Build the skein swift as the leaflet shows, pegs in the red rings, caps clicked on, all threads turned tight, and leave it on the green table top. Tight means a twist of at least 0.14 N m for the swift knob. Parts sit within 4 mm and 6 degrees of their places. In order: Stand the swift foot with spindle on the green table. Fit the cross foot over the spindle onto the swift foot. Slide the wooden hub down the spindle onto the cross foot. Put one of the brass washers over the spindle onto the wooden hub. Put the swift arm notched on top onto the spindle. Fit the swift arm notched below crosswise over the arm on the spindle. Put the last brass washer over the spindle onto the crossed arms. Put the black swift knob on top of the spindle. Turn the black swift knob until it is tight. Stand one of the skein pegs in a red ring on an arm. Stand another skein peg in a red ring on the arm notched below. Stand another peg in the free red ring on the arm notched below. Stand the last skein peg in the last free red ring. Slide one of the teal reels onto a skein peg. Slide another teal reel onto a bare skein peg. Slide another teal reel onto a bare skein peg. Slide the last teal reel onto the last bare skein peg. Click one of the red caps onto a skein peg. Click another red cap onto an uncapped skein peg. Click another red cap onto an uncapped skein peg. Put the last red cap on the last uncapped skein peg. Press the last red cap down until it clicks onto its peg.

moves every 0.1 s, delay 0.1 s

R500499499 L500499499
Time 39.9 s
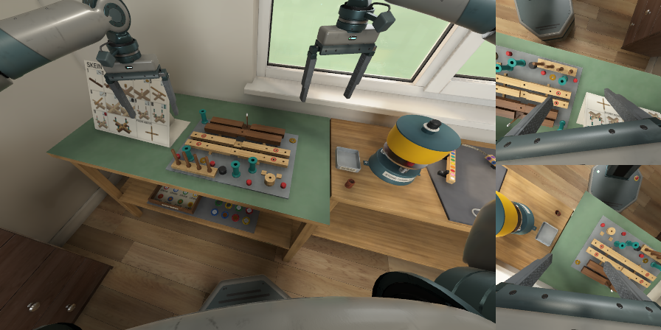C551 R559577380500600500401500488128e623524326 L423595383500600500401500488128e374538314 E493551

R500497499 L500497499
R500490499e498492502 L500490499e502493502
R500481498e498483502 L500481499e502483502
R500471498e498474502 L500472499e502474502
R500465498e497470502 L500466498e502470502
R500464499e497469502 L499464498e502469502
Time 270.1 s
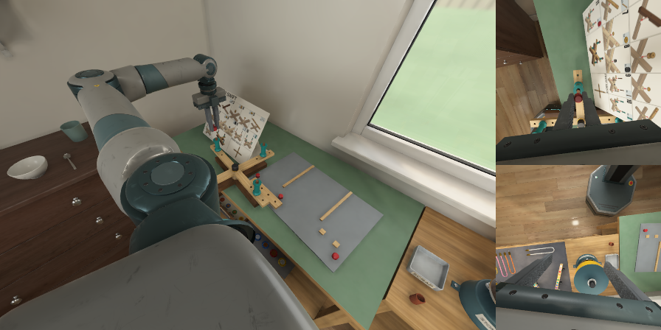C545 R657579231500600500453500588128e631526151 L461623432500600500577500564020e405552369 E562545

hold
hold
hold
L501498498
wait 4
L499507499
L499516498
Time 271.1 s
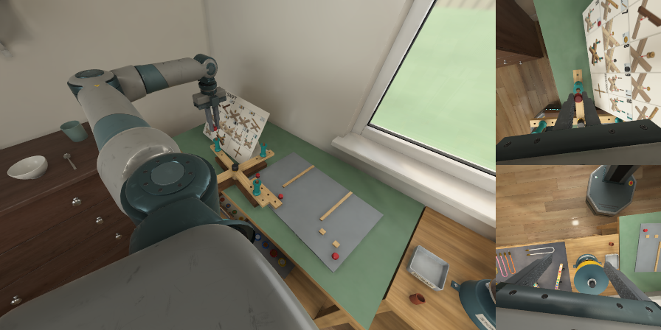C545 R657579231500600500453500588128e631526151 L462623432500600500577500564020e405552369 E562545

L499526498
L500529499
L500526499
L500520499e503503503
L499514499500500500500e503505503
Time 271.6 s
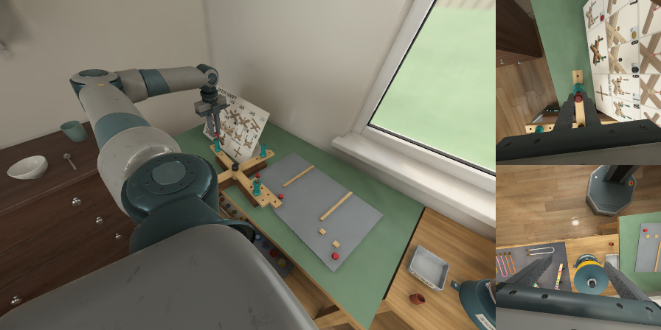C545 R657579231500600500453500588128e631526151 L462633432500600500577500564020e406552369 E562545

L499511499
L498509500498500499500
L498508501497500498500
L498508502496500497500
L498509502496500497500
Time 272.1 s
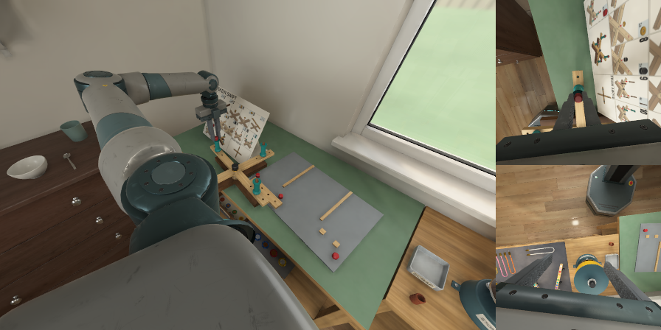C545 R657579231500600500453500588128e631526151 L461638433501600498577500564020e406553370 E562545

L498510501496500497500
L498512501496500497500
L498515501496500497500
L498517501
L498516500497500498500
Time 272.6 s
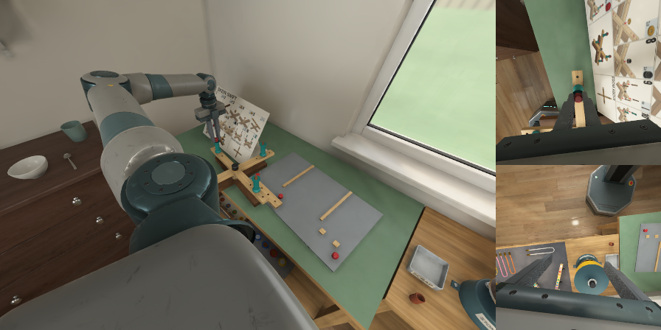C545 R657579231500600500453500588128e631526152 L461641435505600493577500564020e409554373 E562545

hold
L498512499499500500500
hold
hold
hold
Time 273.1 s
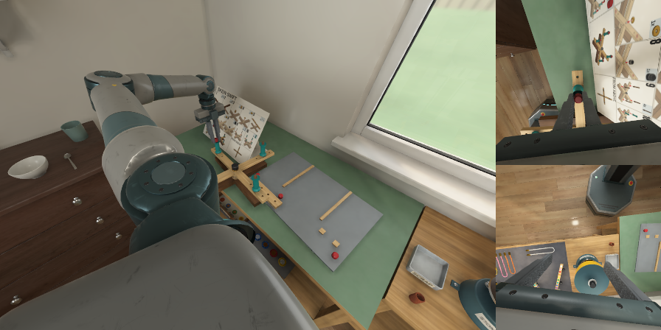C545 R657579231500600500453500588128e631526152 L461642435507599491577500564020e409554374 E562545

L499504498501500501500
L500498497502500503500
L501492495504500504500
L502488494506500505500
L502487494506500504500
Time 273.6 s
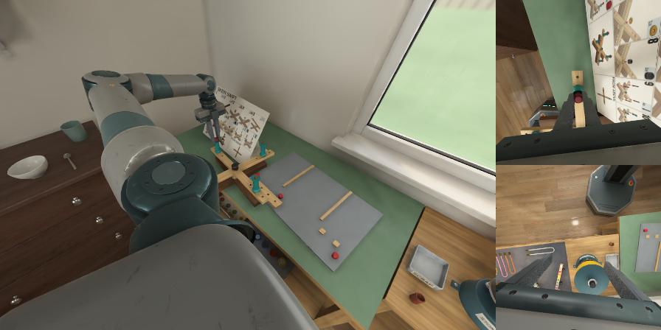C545 R657579231500600500453500588128e631526152 L461641434506600492577501564020e409554372 E562545

L501486494506500504500
hold
L500493497503500502512
L500497499
hold
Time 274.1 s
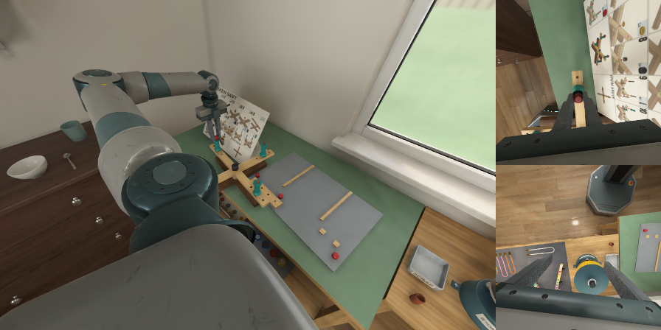C545 R657579231500600500453500588128e631526151 L462637432500600500577500564032e406553370 E562545

hold
hold
hold
L500490498
L501481497500501500500
L507472494500503500500
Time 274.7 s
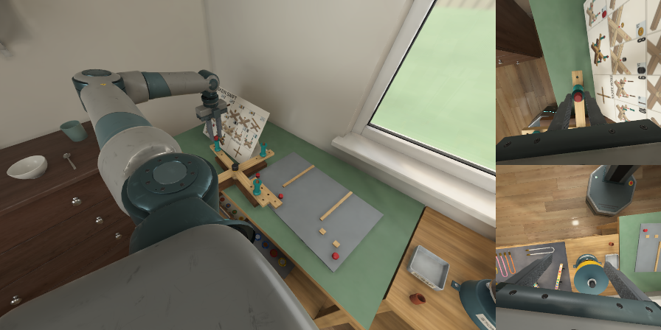C545 R657579231500600500453500588128e631526151 L462636432500600500577500564032e406552370 E562545

L516470489500507500500e502501502
L531479480500513500500e507502506
L544491472499518500500e512505511
L553505467499521500500
L557515465499523500500
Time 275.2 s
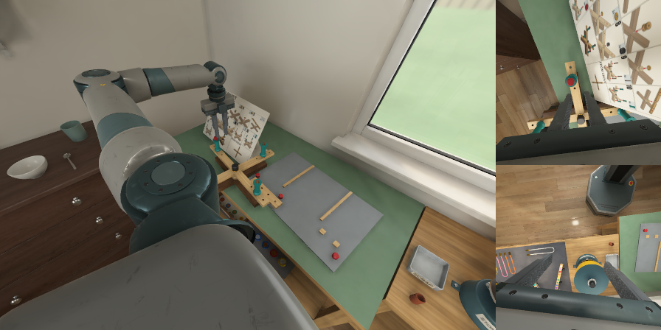C545 R657579231500600500453500588128e631526151 L472628426500600500585500552032e407553370 E562545

L557522464500523500500
L556527464500523499500
L555529465500522499500
L553532466499521499500
L551535467500520499500
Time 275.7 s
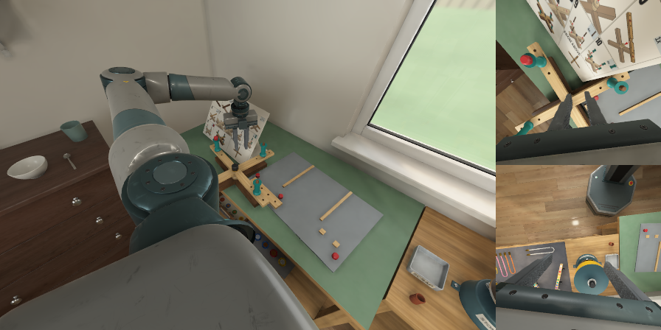C545 R657579231500600500453500588128e631526151 L495638412499600500597500523032e417554378 E562545

L548536469500519499500
L538532475500515499500
L526525483500511500500
L513515490
L505507495
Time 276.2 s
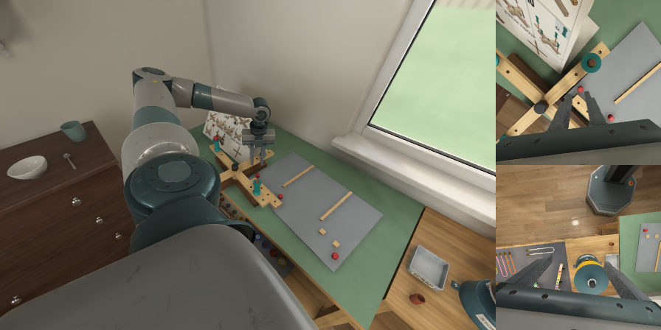C545 R657579231500600500453500588128e630526151 L511651402499600500600501500032e431556386 E562545

hold
L500499499500500499500
L500499499
hold
hold
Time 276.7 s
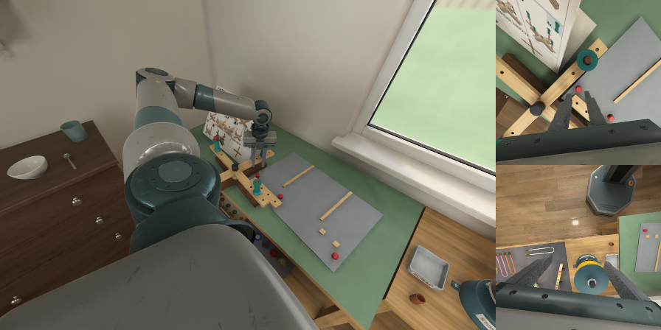C545 R657579231500600500453500588128e630526151 L512652402500600500600500499032e433557386 E562545

L499506499
L499514499
L499528499
L499537499
L499539499
L499535499
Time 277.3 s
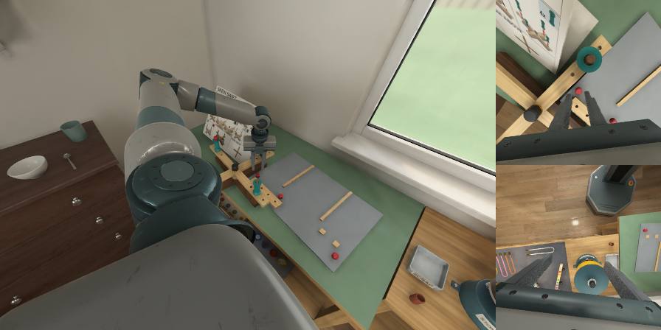C545 R657579231500600500453500588128e630526151 L512660402500600500600500499032e435558387 E562545

L500526499
L500518499
L500510499
hold
hold
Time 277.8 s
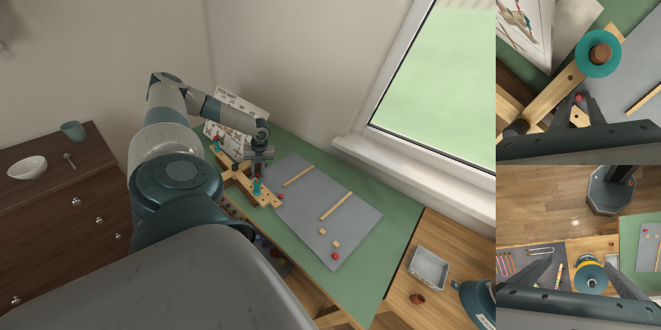C545 R657579231500600500453500588128e630526151 L512671402500600500600500499032e439561389 E562545

L499499499500500500477
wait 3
L500499499
hold
hold
L500489499
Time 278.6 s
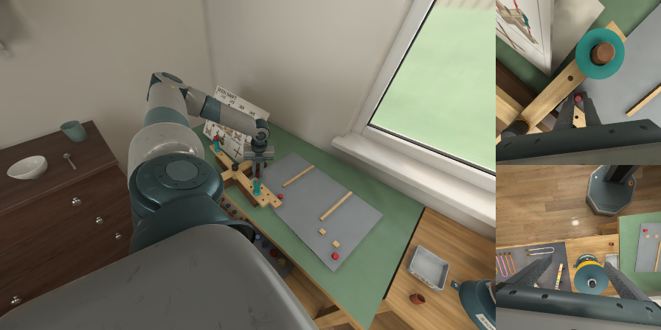C545 R657579231500600500453500588128e630526151 L512671402500600500600500499020e439561389 E562545

L500477499
L500458499
L499442499
L501431501500499500500
L501427506500498500500
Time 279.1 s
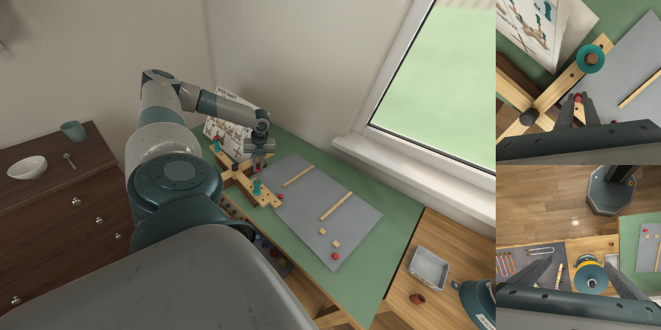C545 R657579231500600500453500588128e630526151 L512658402500600500600500499020e435559387 E562545

L505428515500495500500
L508431525499492500500
L512438536499489501500
L514448543500487501500
L514463541500488501500
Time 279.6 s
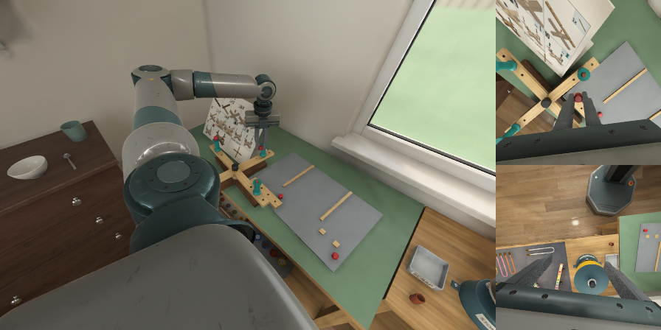C545 R657579231500600500453500588128e630526151 L515631411500600499600500509020e432555386 E562545

L511477534501489500500
Re501500503 L507489521e516497506
hold
hold
hold
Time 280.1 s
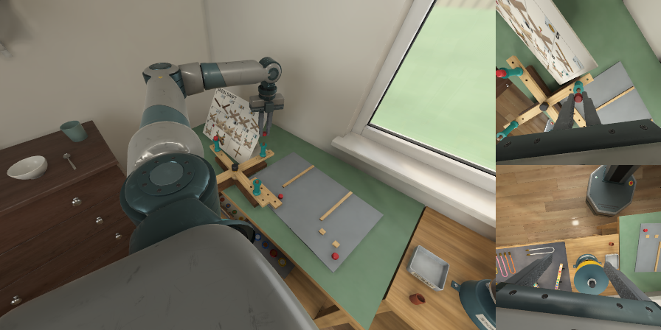C545 R657579231500600500453500588128e630526151 L518623422500600500598500520020e439554389 E562545

hold
hold
L500507499
L500516499
L500525498
L500528498
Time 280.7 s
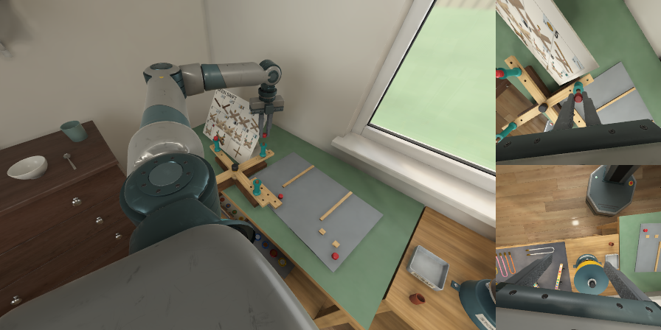C545 R657579231500600500453500588128e630526151 L519627422500600500598500520020e440555389 E562545

L500525499
L499519499
L499514499500500500500
L500511499500500501500
L501510499499500502500
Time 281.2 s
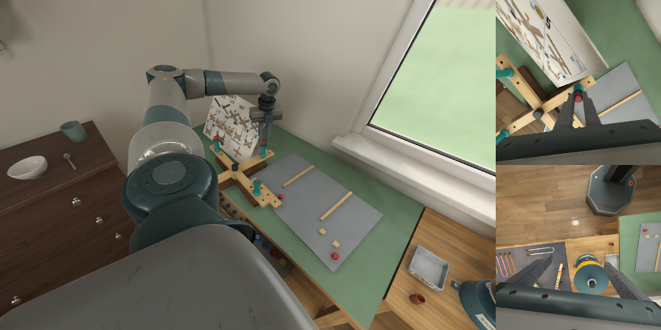C545 R657579231500600500453500588128e630526151 L519636422500600500598500520020e440556389 E562545

L502508500498500503500
L503508500497500504500
L502509501497500504500
L502510501497500504500
L502512501497500504500
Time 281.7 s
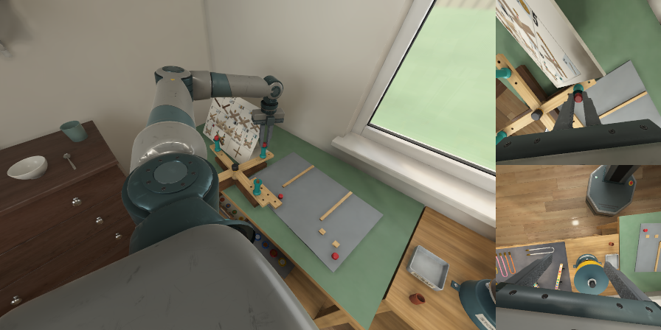C545 R657579231500600500453500588128e630526151 L520640423496600496598505520020e445557391 E562545

L501515500498500504500
L500517500498500504500
hold
L498513499
hold
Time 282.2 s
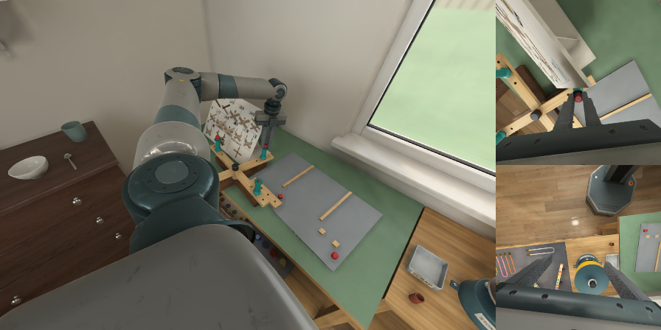C545 R657579231500600500453500588128e630526152 L521642424491599494598510520020e451558393 E562545

hold
hold
L496505499500500499500
L495499498501500498500
L494493497503500496500
L493490496504500495500
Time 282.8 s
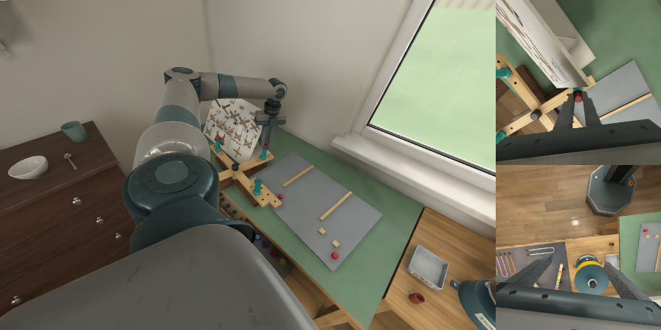C545 R657579231500600500453500588128e630526152 L521641424492600494598509520020e450558393 E562545

L493488496504500494500
L493488496504500494500
L495490496
L497493497501500498512
L499497497500500500500
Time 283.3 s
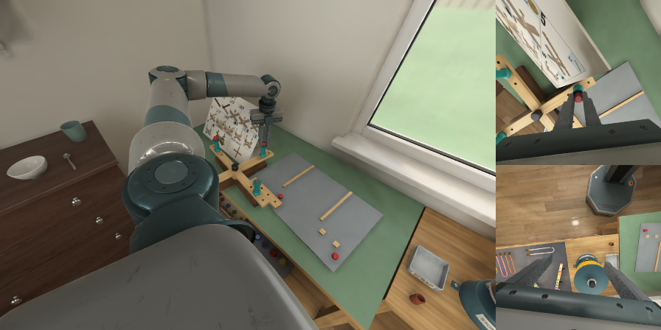C545 R657579231500600500453500588128e630526151 L519638422500600500598500520020e441556390 E562545

hold
L500499499
hold
hold
L500489499
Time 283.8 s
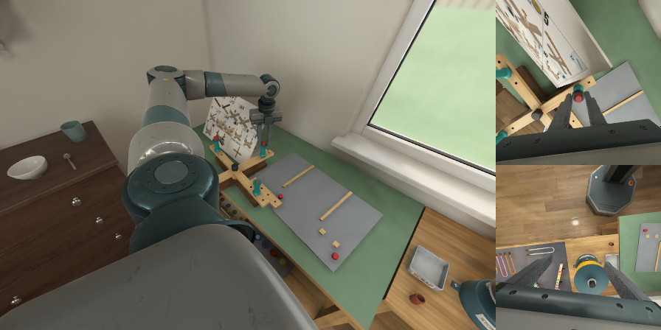C545 R657579231500600500453500588128e630526151 L518637422500600500598500520032e440556389 E562545

L500480498
L502468495
L505464488
L512469473500499500500
L520478457500498500500
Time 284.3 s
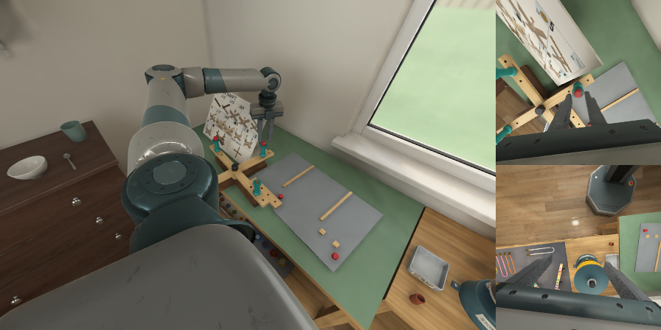C545 R657579231500600500453500588128e630526151 L519630421500600500598500520032e440555389 E562545

L527491444500497500500
L531500438500497500500e520499507
L531507435500497500500e525500508
L531511435499497500500e530501509
L531514435499496500500e535504509
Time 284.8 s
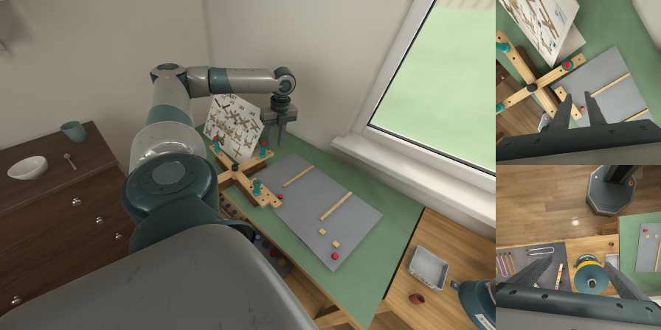C545 R657579231500600500453500588128e630526151 L529626401500600501597500524032e445555391 E562545

L531516436499496500500e540505509
L531518436e544505509
L531519436500497500500
L530521436500497500500
L530521437500497500500
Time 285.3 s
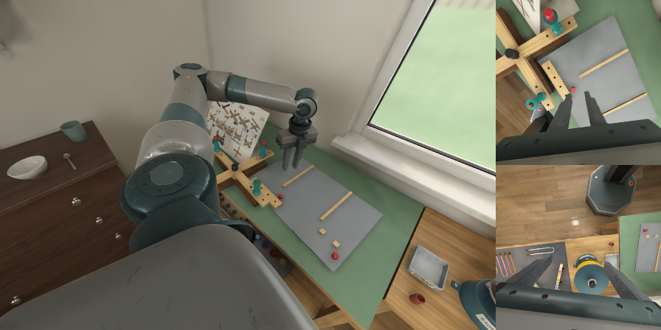C545 R657579231500600500453500588128e630526151 L542632375500600500596500528032e460556394 E562545

L530523437499497499500
L530523437499497499500
L530524437499496499500
L530525438e568518491
L530526439499497500500
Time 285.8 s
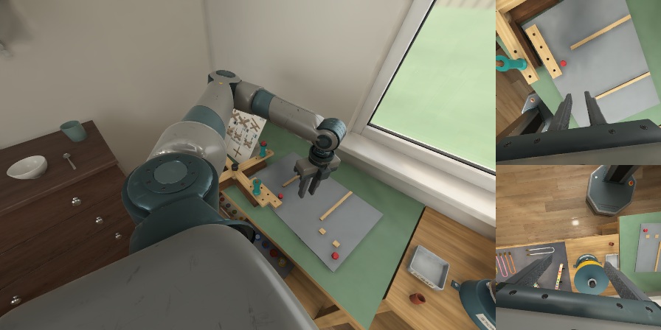C545 R657579231500600500453500588128e630526151 L554641350500600500595500533032e483562395 E562545

L530526439500497500500
L529528439500497500500
L529528440500497499500
L528530441499497499500
L526530445499497499500
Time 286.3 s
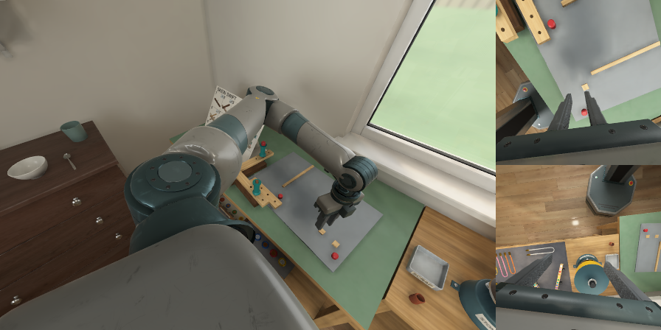C545 R656579231500600500453500588128e630526151 L566653326499600501593500537032e511572388 E562545

L521528456
L514523468500498500500
L507515482
hold
hold
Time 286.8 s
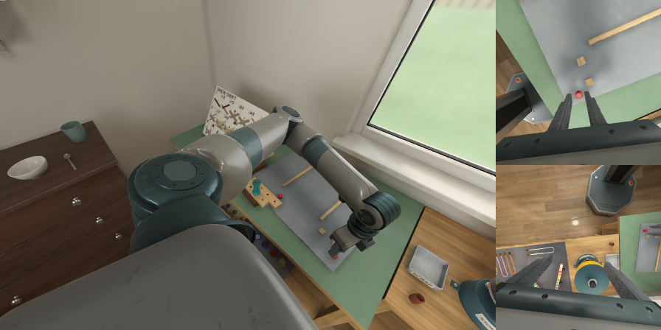C545 R656579231500600500453500588128e630526151 L574664309499600500592501540032e527582378 E562545

hold
L499499500
hold
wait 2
L498499501
hold
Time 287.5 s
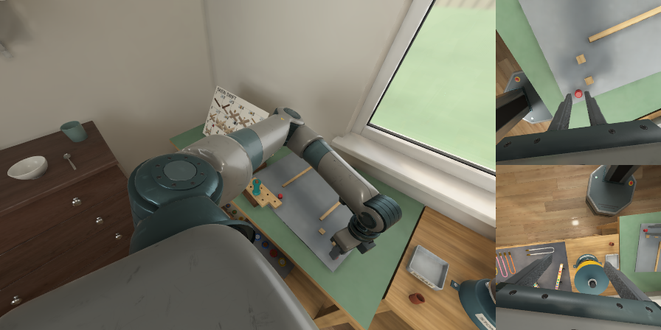C545 R656579231500600500453500588128e630526151 L575664309499600500592500540032e528583377 E562545

hold
hold
hold
L499508500
L499515500e500507498
L498520500e499509498
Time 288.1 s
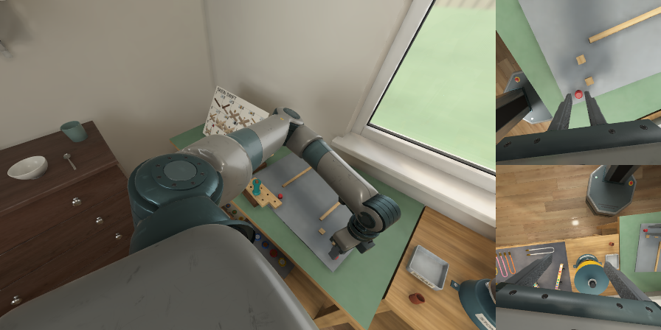C545 R656579231500600500453500588128e630526151 L575665309499600500592500540032e527583378 E562545

L499518500500500499500
L499512500
hold
hold
L499500500500500500477
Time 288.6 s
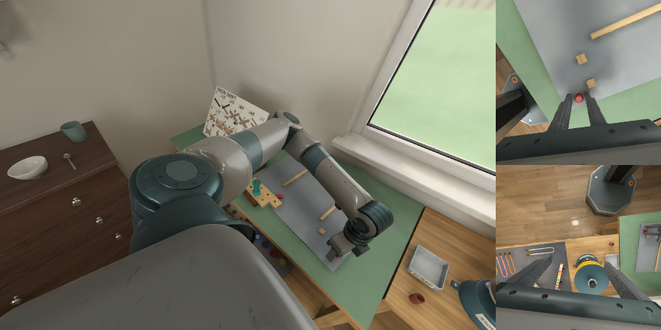C545 R656579231500600500453500588128e630526151 L575671309500600500592500540032e527586377 E562545

hold
L499499500
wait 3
L498490501
L497479504
L492465516500499500500
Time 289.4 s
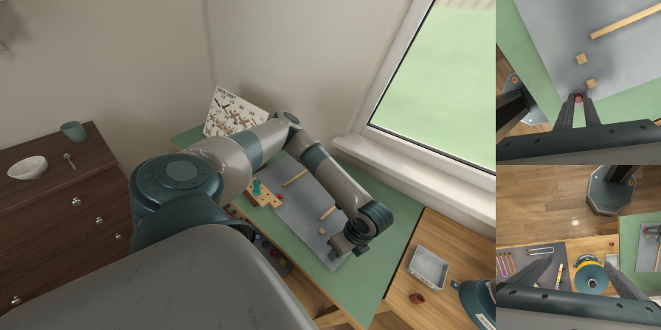C545 R656579231500600500453500588128e630526151 L574671309500600500592500540020e527586377 E562545

L485456529
L476453542500498500500
L470453548500497500500
L465457551500497500500
L461459551500497501500e437466526
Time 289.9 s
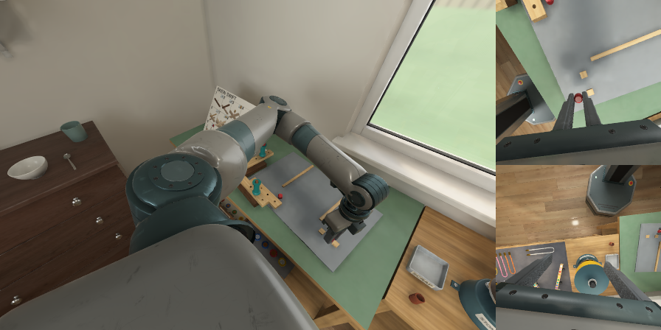C545 R656579231500600500453500588128e630526151 L569655320500600500591500542020e515575386 E562545

L458462550500497501500
L454463549500497501500
L450465546500497500500
L447466544500497500500
L444468541500497500500
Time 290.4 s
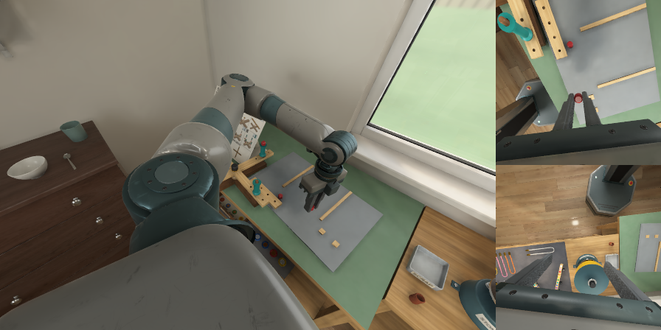C545 R656579231500600500453500588128e630526151 L552639340500600500589500545020e487563395 E562545

L442470539500497501500
L440472536501497501500
L437474533501496501500
L436477530
L436481527500497501500
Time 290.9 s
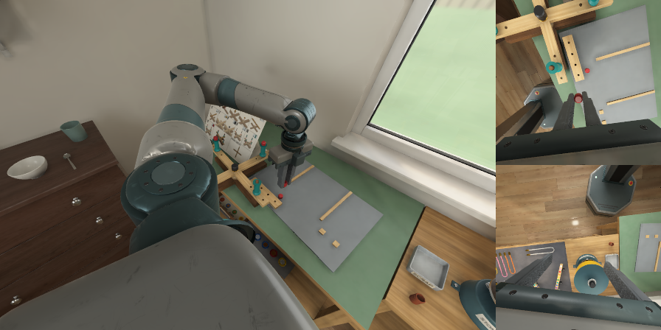C545 R657579231500600500453500588128e630526151 L529627356501600500587500549020e452556393 E562545

L446489521
L459496514500498501500
L476500508
hold
hold
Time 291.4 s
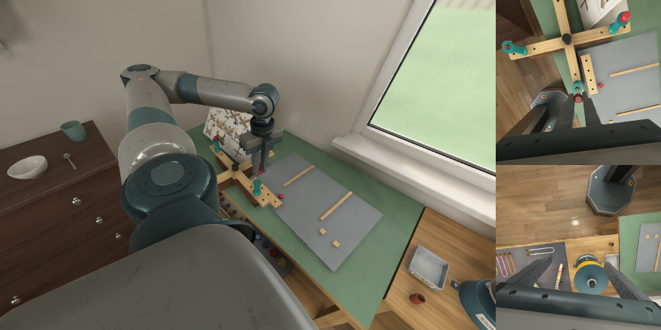C545 R657579231500600500453500588128e631526151 L510623365500600500585500552020e427554384 E562545

hold
hold
hold
hold
hold
L500499498
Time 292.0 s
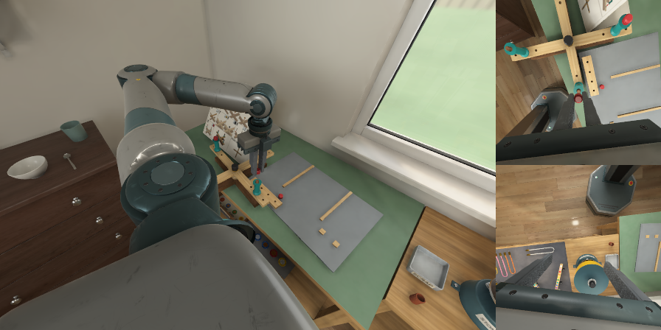C545 R657579231500600500453500588128e630526151 L509623365500600500585500552020e426554383 E562545

hold
hold
hold
L499507499
L500516499
L500526499
